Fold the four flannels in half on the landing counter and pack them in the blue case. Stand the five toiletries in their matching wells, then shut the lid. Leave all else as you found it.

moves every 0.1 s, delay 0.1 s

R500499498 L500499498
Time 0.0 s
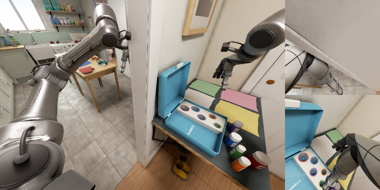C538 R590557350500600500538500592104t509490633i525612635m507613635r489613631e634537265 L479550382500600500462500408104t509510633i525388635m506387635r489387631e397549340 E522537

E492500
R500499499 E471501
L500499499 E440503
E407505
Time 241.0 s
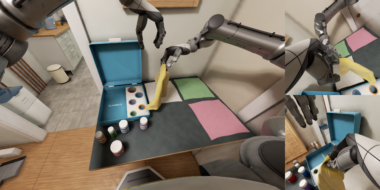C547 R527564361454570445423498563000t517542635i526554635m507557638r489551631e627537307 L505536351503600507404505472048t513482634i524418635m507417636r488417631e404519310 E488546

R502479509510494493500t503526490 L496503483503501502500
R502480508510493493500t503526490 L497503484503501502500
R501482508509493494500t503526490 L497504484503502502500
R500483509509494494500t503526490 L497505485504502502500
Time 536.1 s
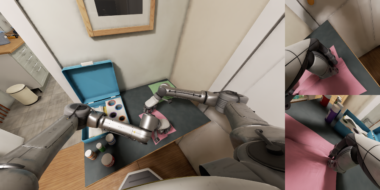C547 R512662354499600500409499459000t518546632i525560635m506560633r489558632e603591319 L532662315501600500408501460008t517462634i525437636m507437635r489437631e421598307 E488546

Rt499498501i500499500 Li499501500
Rt499497501i500500501
Rm500501501
Rr500499500
hold
Li501500500
Rt500499501i500501500 L499499499t500503500i501497499m500498500r500497500
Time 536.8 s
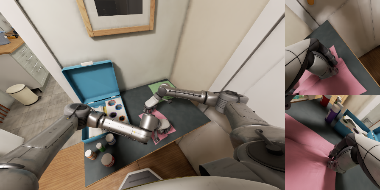C547 R512662354499600500409499459003t517543633i525561635m506562635r489557632e603591319 L532662315501600500408501460008t516462634i524437636m507437635r489437631e421598307 E488546

R499498499t499495501i500504500m501503500r500505500 L499498499t499506500i501493499m500494500r500494500
R499497499t498490501i500509500m501507500r500510500 L499497499t499509500i500489500m500491501r500491500
R499497499t498489500i500510500m500509500r500509499 L499497499t499508500m500492501r500492500
R499497499r500510500 L499497499m500495500
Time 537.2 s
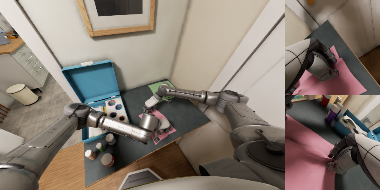C547 R512661354499600500409499459015t516535635i525567635m507567635r489564631e604591319 L532661315501600500408501460024t515469634i525428635m507430636r488429631e420597307 E488546

R499496498 L499497499i500499500
L500497499
R500498499t500499500
hold
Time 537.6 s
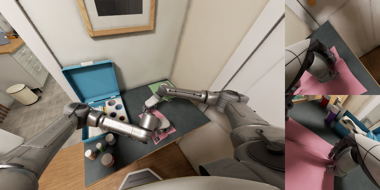C547 R512660354499600500409499459025t515530634i525572635m506572635r489572631e604590320 L532660315501600500408501460030t515472634i525426635m507426635r488426631e420597307 E488546

hold
hold
R499496499t500497500i500503500m500503500r500503500 L499497498t500502500i500498500m500498500r500497500
R499492499t499494500i500506500m500506500r500507500 L499494498t499506500i500494500m500494500r500494500
R500488499500499500500t499491500i500509500m500509500r500509500 L499490499t499508500i500492500m500492500r500492500
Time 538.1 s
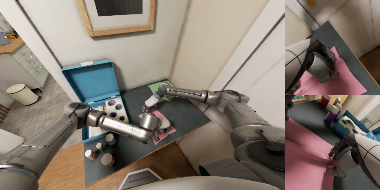C547 R512659354499600500409499459029t515528634i525574635m506573635r489574631e604590320 L532660315501600500408501460032t515473634i525425635m507425635r488424631e420597308 E488546

R500485498500499501500t499492500i500508500m500508500r500508500 L500487499t499507500r500494500
R499483498499499501500 L501486499
R500484499499498501500 L502487499m500499500
R500488499 L502490499
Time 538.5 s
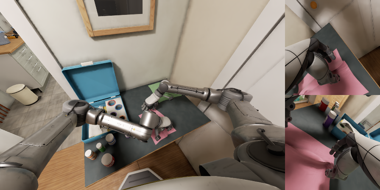C547 R512653354498600499409498458047t513520634i525583635m506582635r489583631e605587320 L532655315501600500408501460047t513481634i525418635m507418635r488417631e420594309 E488546

R500492499500499501500 L503493500
R502495501500498501500 L505496502
R505498502499497500500 L508498503
R509501503499497500500 L512499504
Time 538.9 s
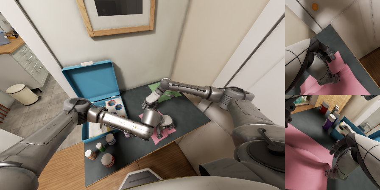C547 R513650355496600499411496455047t513519634i525583635m506583635r489583631e606586320 L534652316501600500409501460047t513481634i525418635m507418635r488417631e422592310 E488546

R511502504500498501500 L514499506
R511502504500498501500 L514499507e515495504
R509502504500497500500 L513499506e514495504
R505503502 L510499505
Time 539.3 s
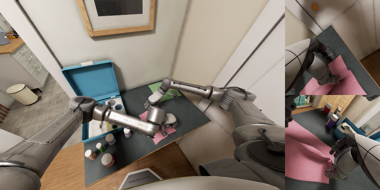C547 R518652357495600498413495452047t513519634i525583635m506583635r489583631e607585320 L541652319501600500408501460047t513481634i525418635m507418635r488417631e428591312 E488546

R501505500500499500500 L507500503
R500509499 L505502502
R499512499 L504504502
R499513499500500500500 L503506501
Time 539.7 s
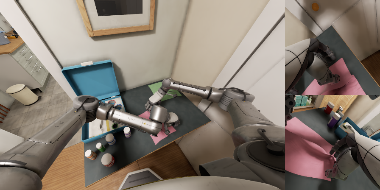C547 R519655358495600498413495450047t513519634i525583635m506583635r489583631e606587320 L544653321501600500408501460047t513481634i525418635m507418635r488417631e432590312 E488546

R500512499 L502506500
R500510498 L501504500
R499507498500500500500 L500502500
L499501499
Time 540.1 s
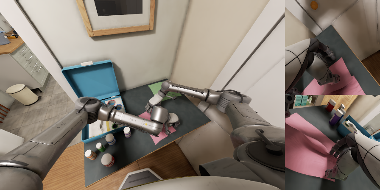C547 R519660357495600497413494450047t513519634i525583635m506583635r489583631e605590319 L545656322501600500408501460047t513481634i525418635m507418635r488417631e433592311 E488546

hold
hold
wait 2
R500500499
R499501499
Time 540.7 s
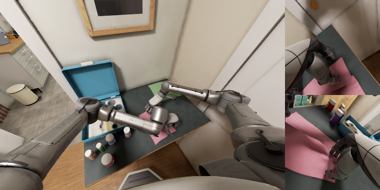C547 R519661358495600497414494450047t513519634i525583635m506583635r489583631e604590319 L545656322501600500408501460047t513481634i525418635m507418635r488417631e433592311 E488546

R499502499
hold
R499501498
R499501498
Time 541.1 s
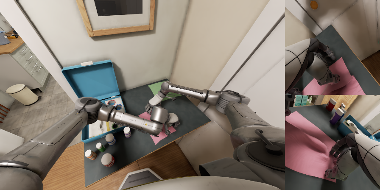C547 R519662358495600497414494450047t513519634i525583635m506583635r489583631e604591319 L545656322501600500408501460047t513481634i525418635m507418635r488417631e433592311 E488546

hold
R499500499
R499501499
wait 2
R502500500499500501500
R504500501
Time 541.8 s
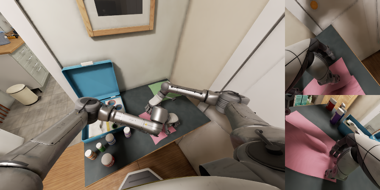C547 R519662358495600497413494450047t513519634i525583635m506583635r489583631e604591319 L545656322501600500408501460047t513481634i525418635m507418635r488417631e433592312 E488546

R505500501499500501500
R506500501499500501500t499497500
R509500502
R510500503t499495501
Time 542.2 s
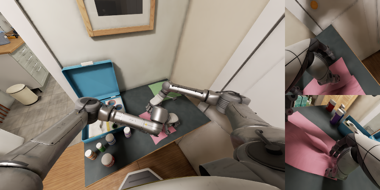C547 R520662358493600496414492450044t514522634i525583635m506583635r489583631e605591318 L545656322501600500408501460047t513481634i525418635m507418635r488417631e434592311 E488546

R511500504t499494501
R511500504
R509501503t499494500
R507501502
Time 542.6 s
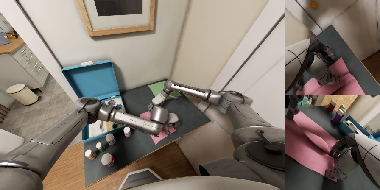C547 R525662360493600496414492450046t514521634i525583635m506583635r489583631e606590318 L545656322501600500408501460047t513481634i525418635m507418635r488417631e434592312 E488546

R506501502500500500500
R505501501t499494500
R504500501t499493501
hold
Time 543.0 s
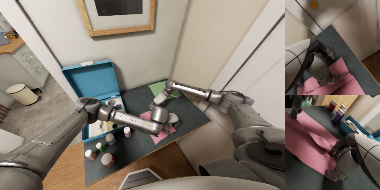C547 R527662361493600496414492450046t514521634i525583635m506583635r489583631e607590317 L545656322501600500408501460047t513481634i525418635m507418635r488417631e434592312 E488546

hold
R500501499
Rt499493500i500501500m500501500r500501500 Lt500501500i500499500m500499500r500499500
R501498500500499500500t499492500 L499499499500501500500
R501495500501497500500 L499498500500503500500m500499500
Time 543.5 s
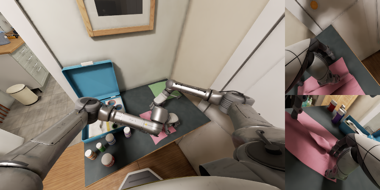C547 R527662362493600496414492450048t513519634i525583635m506583635r489583631e607590317 L545656322501600500408501460048t513481634i525418635m507417635r488417631e434592312 E488546

R500490500501495499500 L499498501500506500500
R500486500501493499500t501503500 L499498501501508500500
R500486500501492499500t501505500 L499498500501510500500
R500489500501490498500t501505500 L499498501500511500500
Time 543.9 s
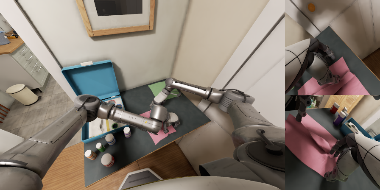C547 R528658362494600497418493444055t512513634i525584635m506584635r489584631e606588319 L545656322501600501406501467049t513482634i525417635m507417635r488416631e433589313 E488546

R501494499501488498500 L499498502500513500500
R501498500501486499500 L499499502500515500500
R501499499500485499500t500501500 L499499502499515500500
R501499499501485499500 L500499502499515500500e516462510
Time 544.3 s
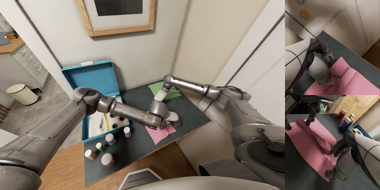C547 R529656362496600497429496430050t513517634i525584635m506584635r489584631e603586322 L545656324501600501401501487049t513482634i525417635m507416635r488416631e435580316 E488546

R500499499501486499500 L499499502500516500500
R501499499501486499500 L498499502500516500500
R501498500501485499500 L498499502500515500500
R500499499501485499500e485497510 L499499502501515500500
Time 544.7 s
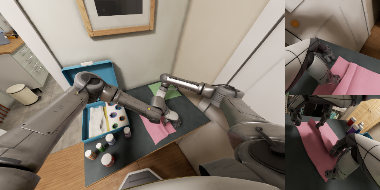C547 R530656362498600498446497416050t513518634i525584635m506584635r489584631e598586325 L545656325501600500401501511049t513482634i525417635m507416635r488416631e443563320 E488546

R500499499501486499500 L499499500500515500500
R499499499501486499500 L499500498499515500500
R499501499501488499500 L498502498500512500500
R499504499501492499500 L499504498500509500500
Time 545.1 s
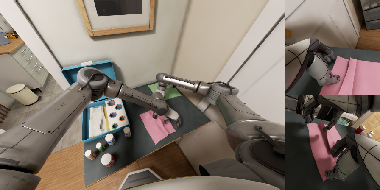C547 R530656363499600499466498406050t513518634i525584635m506584635r489584631e593585328 L545656326502600500406502533049t513482634i525417635m507416635r488416631e446562320 E488546

R500508498500495500500 L500507498500506501500e506514497
R500511498500496500500 L500510498500504501500e507512497
R500509499 L500509498500502500500
R499506499500499499500 L499506499500501500500
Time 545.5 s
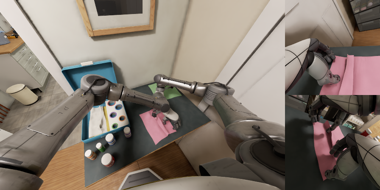C547 R530660363499600499476499403050t513518634i525584635m506584635r489584631e590586329 L545659326501600499410501543049t513482634i525417635m507416635r488416631e448568319 E488546

hold
R499500499
L499499498
hold
